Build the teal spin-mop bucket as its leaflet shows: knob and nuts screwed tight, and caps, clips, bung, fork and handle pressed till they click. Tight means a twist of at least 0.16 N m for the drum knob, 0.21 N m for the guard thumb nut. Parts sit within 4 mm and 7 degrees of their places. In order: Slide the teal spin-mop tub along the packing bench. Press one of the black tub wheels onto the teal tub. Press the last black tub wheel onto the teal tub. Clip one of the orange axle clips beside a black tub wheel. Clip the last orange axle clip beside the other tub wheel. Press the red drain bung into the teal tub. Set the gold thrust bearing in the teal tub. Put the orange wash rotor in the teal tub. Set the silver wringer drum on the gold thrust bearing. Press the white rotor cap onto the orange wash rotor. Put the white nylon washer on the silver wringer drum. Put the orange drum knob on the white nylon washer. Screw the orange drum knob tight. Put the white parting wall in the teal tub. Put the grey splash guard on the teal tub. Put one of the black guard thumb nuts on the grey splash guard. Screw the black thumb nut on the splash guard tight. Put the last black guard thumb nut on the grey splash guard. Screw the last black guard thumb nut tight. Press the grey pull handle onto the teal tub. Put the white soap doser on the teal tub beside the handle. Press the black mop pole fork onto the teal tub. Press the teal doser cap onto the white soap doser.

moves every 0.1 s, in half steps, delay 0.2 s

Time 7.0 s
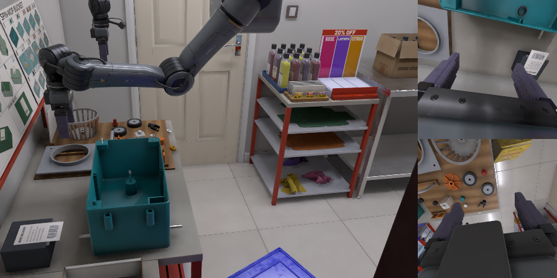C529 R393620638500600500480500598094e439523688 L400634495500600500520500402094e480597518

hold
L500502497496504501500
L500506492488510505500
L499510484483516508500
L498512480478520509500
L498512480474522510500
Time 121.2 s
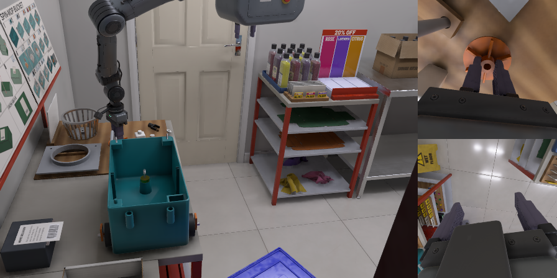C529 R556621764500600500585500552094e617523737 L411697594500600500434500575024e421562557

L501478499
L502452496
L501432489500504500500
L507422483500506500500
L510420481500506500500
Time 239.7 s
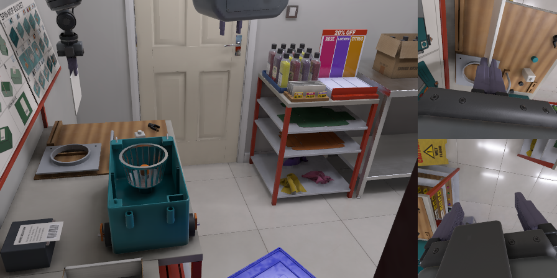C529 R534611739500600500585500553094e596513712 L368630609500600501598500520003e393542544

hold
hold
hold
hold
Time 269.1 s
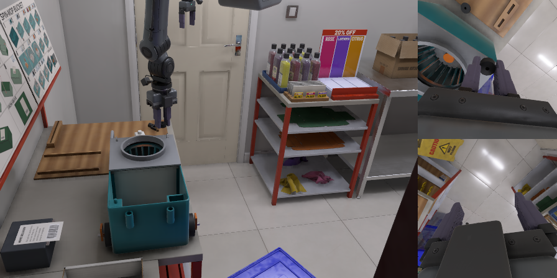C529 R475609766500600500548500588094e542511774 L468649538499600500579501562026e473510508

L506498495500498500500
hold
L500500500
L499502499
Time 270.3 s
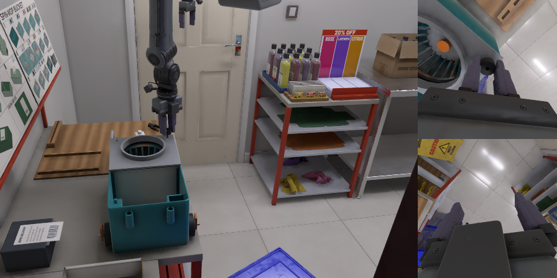C529 R475609766500600500548500588094e542511774 L472655535499600500573501568026e472513508

hold
hold
L501504501
L501508501
L500510500
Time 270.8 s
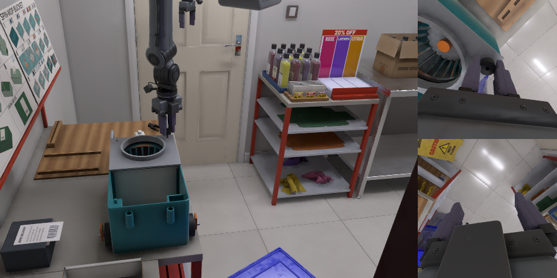C529 R475609766500600500548500588094e542511774 L471655534499600500574501568026e472513508

L500510500
L500510500
L500510500
L500510500
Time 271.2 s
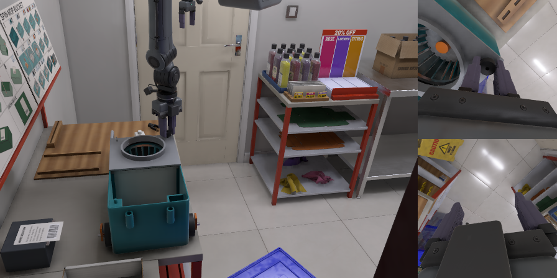C529 R475609766500600500548500588094e542511774 L471657535499600500574500568026e471515508

L501508499
L500500500
hold
hold
hold
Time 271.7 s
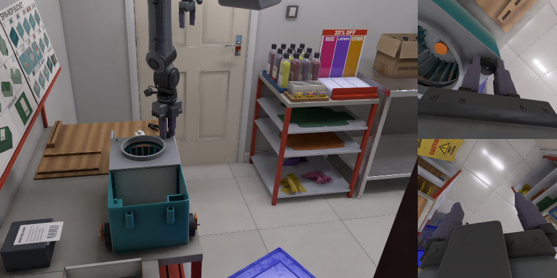C529 R475609766500600500548500588094e542511774 L471658535499600500574500568026e471516509

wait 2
L501500499500540500500
L501500499500580500500
L501500499500590500500
L501500499500590500500
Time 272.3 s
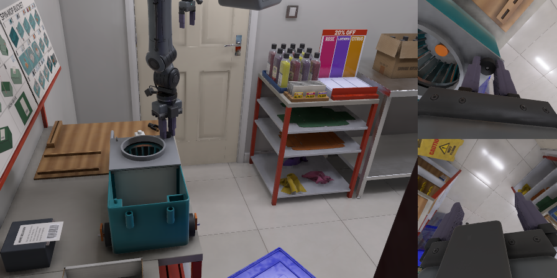C529 R475609766500600500548500588094e542511774 L471658535500600500582500558026e471516509

L501500499499592501500
L501500499500586500510
L501500499500554500509
L501500499499512501500
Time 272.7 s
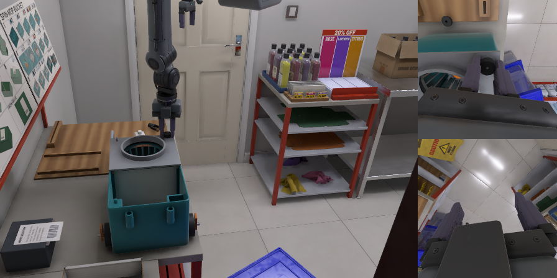C529 R475609766500600500548500588094e542511774 L471658535500600500600500491026e470516509

L501500499500456500500
L499500501500412500500
L497500500500394500500
L499500501500392500500
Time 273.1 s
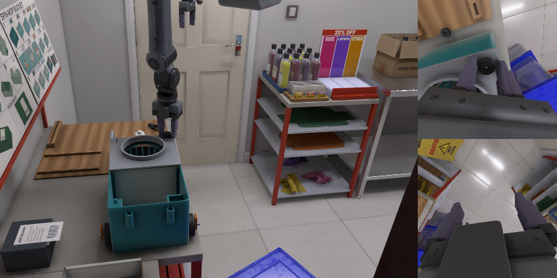C529 R475609766500600500548500588094e542511774 L472658534500600500598500482036e470516509

L500500500500390500500
L500500500500390500500e507502496
L500500500500392500500
L500500500500392500500
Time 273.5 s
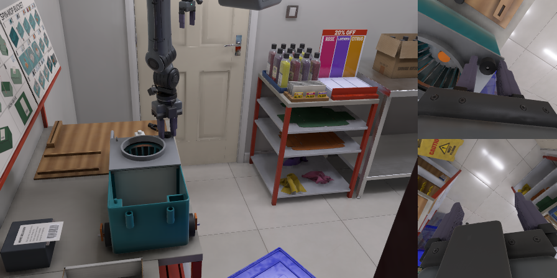C529 R475609766500600500548500588094e542511774 L471658534500600500580500561035e470516509

L501500499500390500500
L500500500500390500500
L500500500500392500500
L500500500500392500500
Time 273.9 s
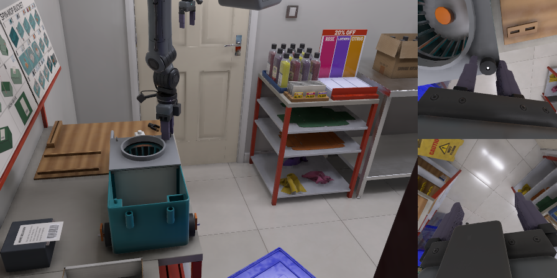C529 R475609766500600500548500588094e542511774 L472658534500600500508500600035e471516509

L500500500500392500500
L500500500500392500500
L500500500500392500500e507502496
L500500500500392500500
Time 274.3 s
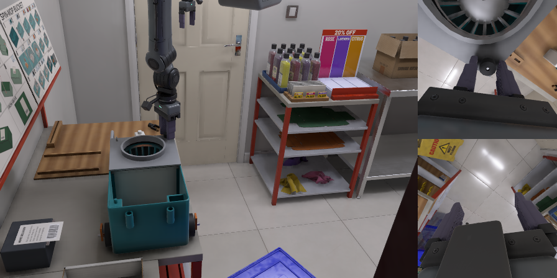C529 R475609766500600500548500588094e542511774 L471658534500600500431500573035e471516509

L499500501500390500500
L500500500500392500500
L500500500500392500500
L500500500500390500500
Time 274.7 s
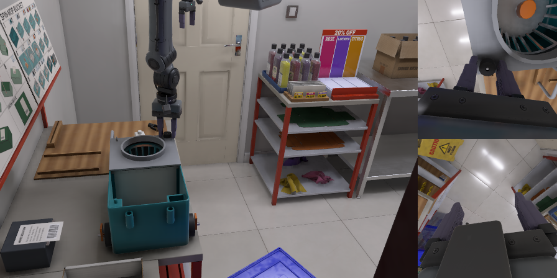C529 R475609766500600500548500588094e542511774 L471658534500600500400500498035e472517508

L500500500500390500500
L500500500500392500500
L500500500500392500500
L500500500501392501480e507502496
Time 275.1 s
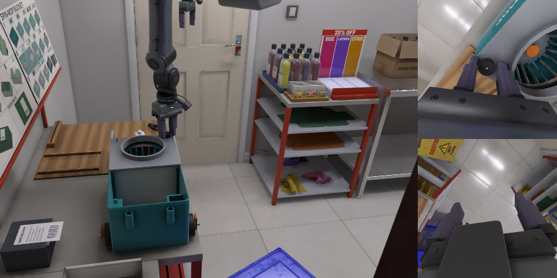C529 R475609766500600500548500588094e542511774 L471658534500600500435500424035e472517508

L500500500501390501500
L500500500500398500500
L501500501500438500500
hold
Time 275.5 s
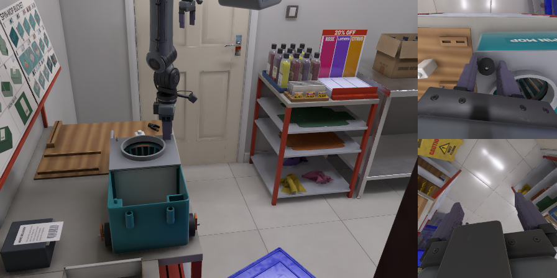C529 R475609766500600500548500588094e542511774 L471658534499600500513500401035e473517507

hold
hold
L500500497500546500500
L500500497500594500500
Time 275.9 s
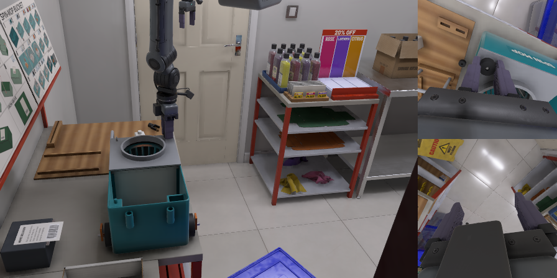C529 R475609766500600500548500588094e542511774 L471658535499600500539500408027e473517508

L500500497500608500500
L500500497499608499500
L500500497499610499500
L501500499500604500500
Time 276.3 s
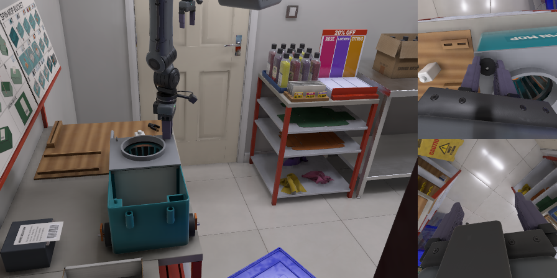C529 R475609767500600500548500588094e542511774 L471658535499600500485500401027e472517508

L501500499499578501500
L501500499497550500500e507504496
L500500500500538500500
L500500500500536500500
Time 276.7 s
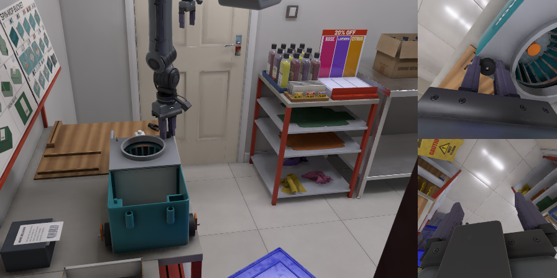C529 R475609766500600500548500588094e542511774 L471658535500600500422500437027e472516508

L501500499499536501500
L501500499499536501500
L501500499499536501500
L500500500499536501500
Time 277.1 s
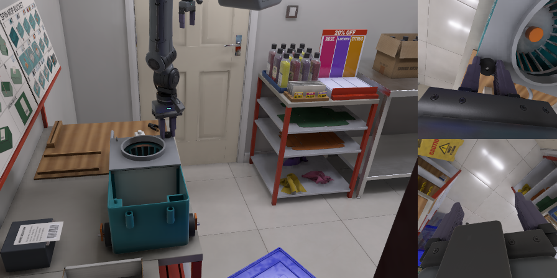C529 R475609766500600500548500588094e542511774 L471658535500600500407500462027e473517508

L500500500499536501500
L501500499500536500500
L501500499500534500500
L501500499499534501500
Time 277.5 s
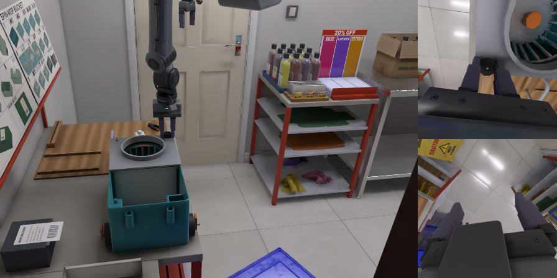C529 R475609766500600500548500588094e542511774 L471658535500600500401500489027e472517508

L501500499499536501500
L501500499500536500500
L501500499500536500500
L501500499499536501500
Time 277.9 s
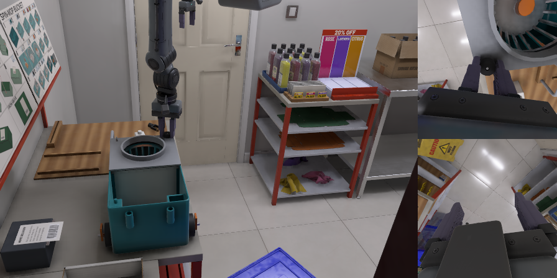C529 R475609766500600500548500588094e542512774 L471658535500600500401500517027e472517508

L501500499499536501500
L501500499500540500500
L501500499500566500500
L501500499499594501500
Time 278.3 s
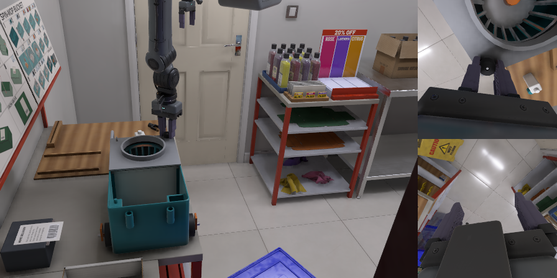C529 R475609766500600500548500588094e542512774 L471658535500600500410500544027e472517508

L501500499499606501500
L501500499500608500500
L501500499500608500500
L501500499500604500500
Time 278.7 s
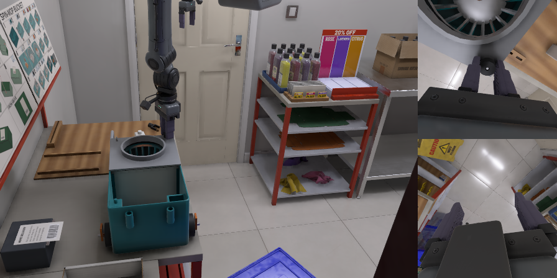C529 R475609766500600500548500588094e542512774 L471658535500600500454500589027e471517509

L501500499500578500500
L501500499500550500500
L501500499500538500500
L501500499500536500500
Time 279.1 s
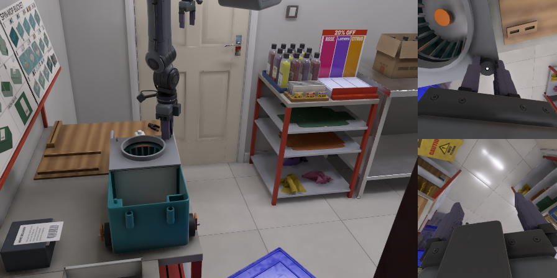C529 R475609766500600500548500588094e542511774 L471658535500600500526500597027e470516509

L501500499500536500500
L501500499500542500500
L501500499500566500500e507502496
L501500499500594500500
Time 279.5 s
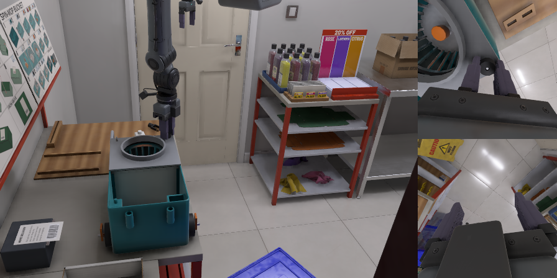C529 R475609766500600500548500588094e542511774 L471658535500600500552500585027e470516509

L501500499500606500500
L500500497500608500500
L500500497500608500500
L500500497500602500510
